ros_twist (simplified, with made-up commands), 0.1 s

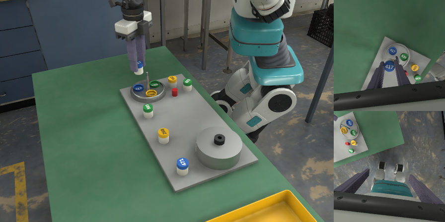R 282 45 326, 0 0 -100, 0 -100 0, 128. L 485 370 141, -1 1 -100, -47 -88 0, 31. Camera 316 1244 664, 7 -77 -63, -100 -7 -2

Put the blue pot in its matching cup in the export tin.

right_twist: {linear: {x: 0.000, y: 0.000, z: 0.000}, angular: {x: 0.00, y: 0.00, z: 0.00}}
right_gripper: {position: 0.128}
left_twist: {linear: {x: 0.037, y: -0.078, z: -0.019}, angular: {x: 0.00, y: 0.00, z: 0.00}}
left_gripper: {position: 0.028}
